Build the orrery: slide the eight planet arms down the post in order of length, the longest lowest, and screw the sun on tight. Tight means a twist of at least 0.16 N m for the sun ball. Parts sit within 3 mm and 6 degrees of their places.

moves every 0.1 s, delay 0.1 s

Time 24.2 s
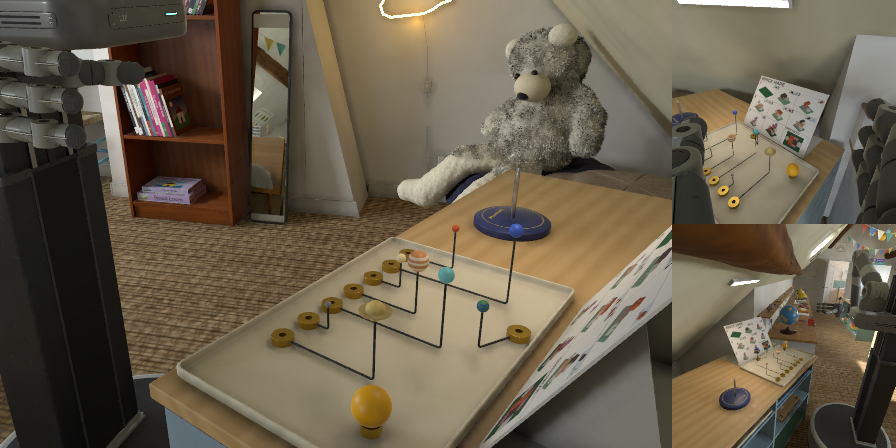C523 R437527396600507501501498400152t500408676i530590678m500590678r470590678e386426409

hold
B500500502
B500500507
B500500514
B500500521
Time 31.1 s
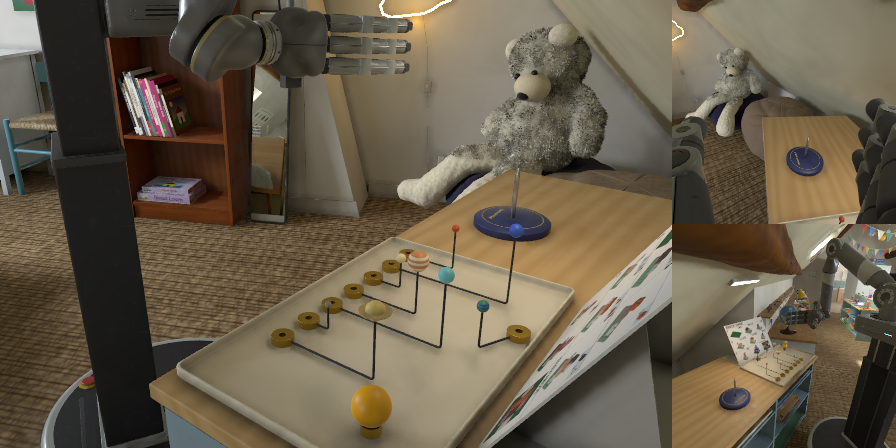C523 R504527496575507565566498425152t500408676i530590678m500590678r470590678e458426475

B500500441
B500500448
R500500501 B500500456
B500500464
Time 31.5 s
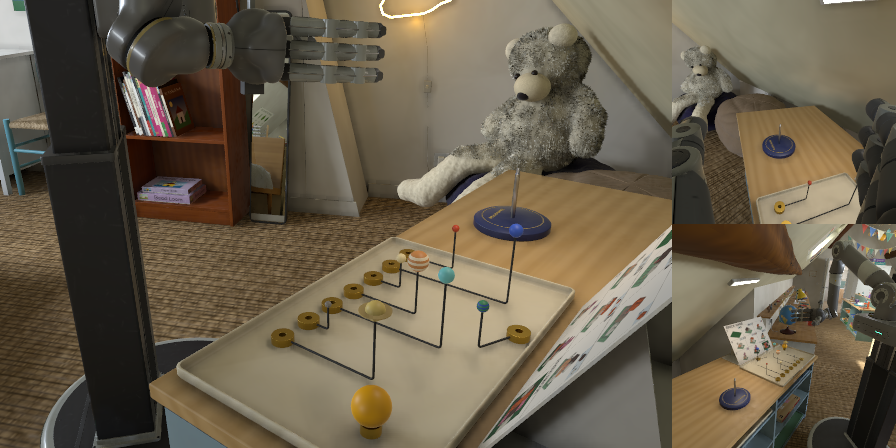C523 R495527478586507551551498414152t500408676i530590678m500590678r470590678e446426465

B500500471
B500500480
B500500489
R501500501
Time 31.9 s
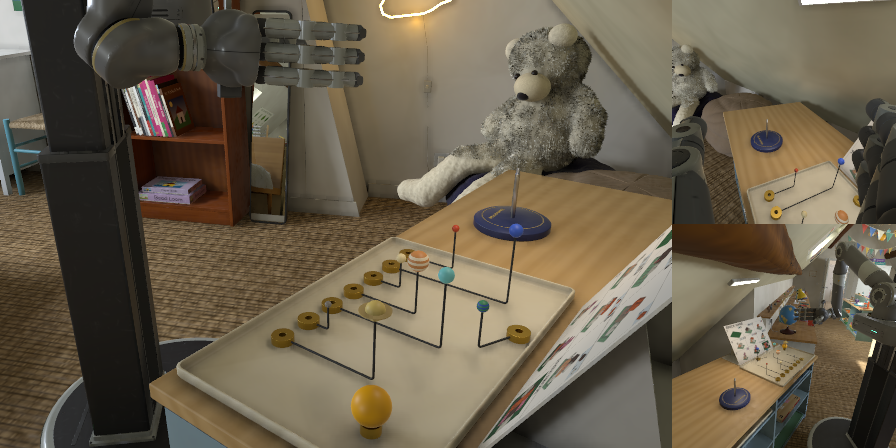C523 R490527471589507544544498410152t500408676i530590678m500590678r470590678e439426461

hold
hold
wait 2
Ri500505498r500505498
Ri500516492r500516492
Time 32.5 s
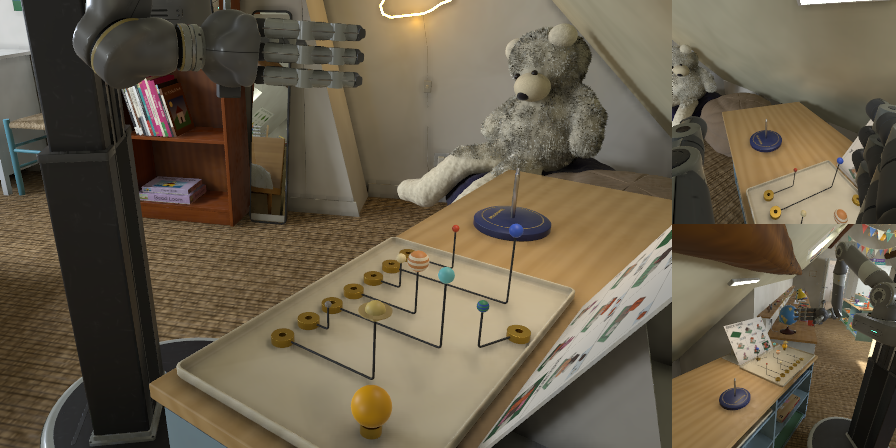C523 R490527471590507544544498410152t500408676i530590678m500590678r470590678e439426461

Ri500522488r500522488
Ri500522486r500522486
Ri500516489r500516489
Ri500512491r500512491
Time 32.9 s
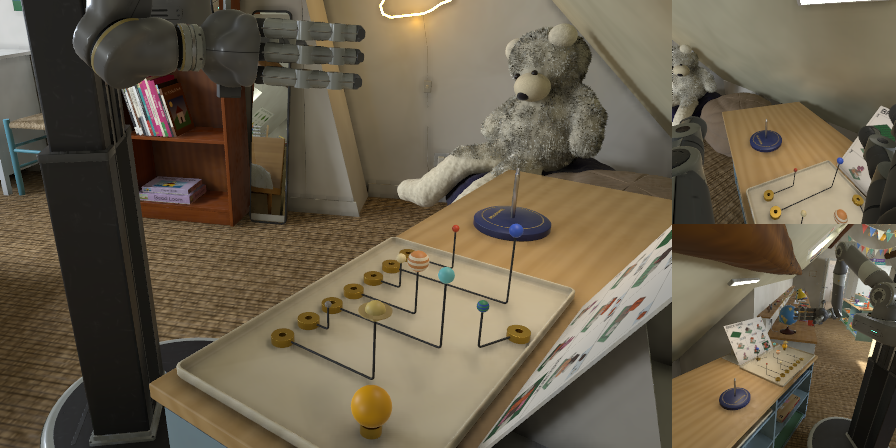C523 R490527471590507544544498410152t500407676i530611667m500590678r470611667e439426461

Ri500508494r500508494
Ri500505496r500505496
R500500501500500501500t500503500m500497500
R502500503502501507500t500512500m500489500
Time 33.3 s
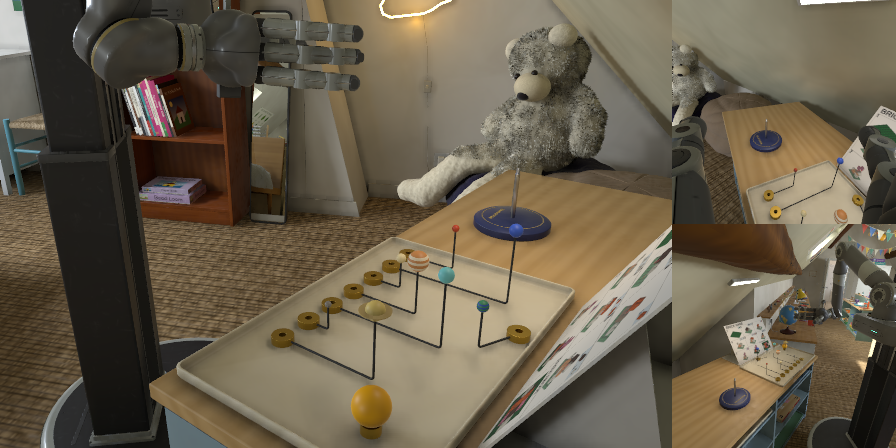C523 R490527471590507544544498410152t500407676i530624657m500590678r470624657e439426461

R505500505504503513500m500489500
R507499506504505516500t500510499m500490499
R507499506504505517500t500508499m500490499
R506499506504506517500t500507500m500489500
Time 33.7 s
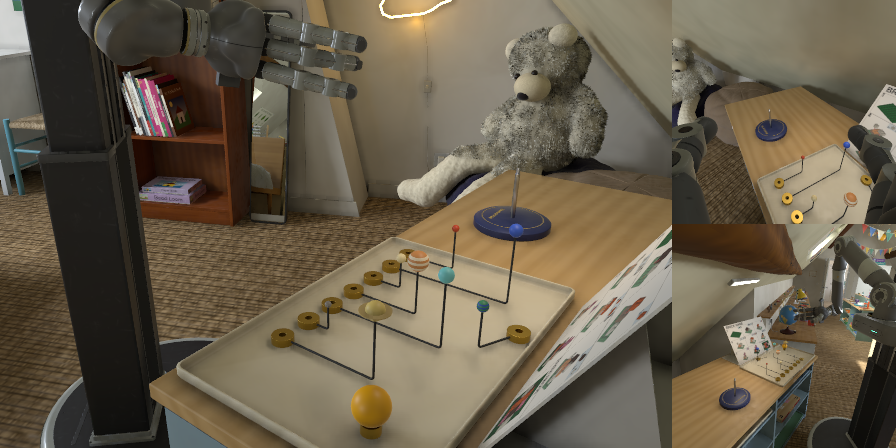C523 R492528472589520541540510409135t500419676i530625657m500577678r470625657e446420469

R507500506504507517500t500507500m500488500
R507500507504508517500t500507500m500488500
R507500507504508517500t500507500m500488500
R507500507503509516500t500508500m500488500
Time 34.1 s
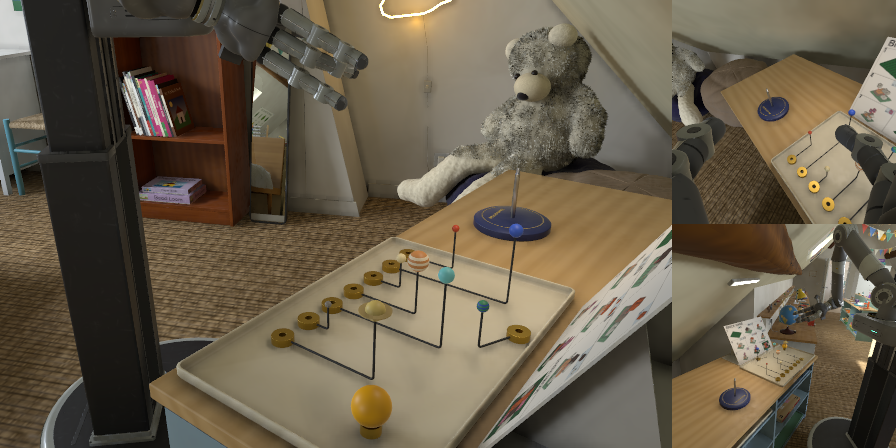C523 R495528475585541534525525406112t500428676i530625657m500563678r470625657e455409485

R507500507503510516500t500508499m500488500
R507500507503510515500t500509500m500488496
R507500507502511515500t500509500m500488490
R507500507502512514500t500510500m500487483
